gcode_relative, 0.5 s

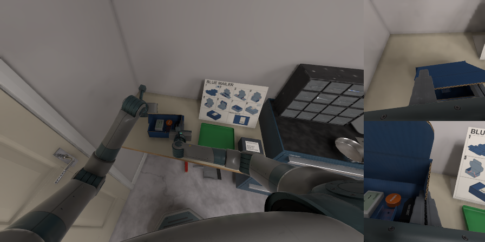R 688 -135 94, 91 -25 -32, -27 -96 -1, 2. L 707 44 244, 66 -17 -73, -24 -97 0, 0. Base. Head -12 50. Camera 133 -18 794, 62 -13 -77, -21 -98 0

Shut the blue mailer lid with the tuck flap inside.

T1 G91 G1 X-1.0 Y0.3 Z-0.2 A0.0 B0.0 C0.0 S0.0
T2 G91 G1 X-30.6 Y2.7 Z-56.7 A-2.4 B-9.1 C0.3 S0.0
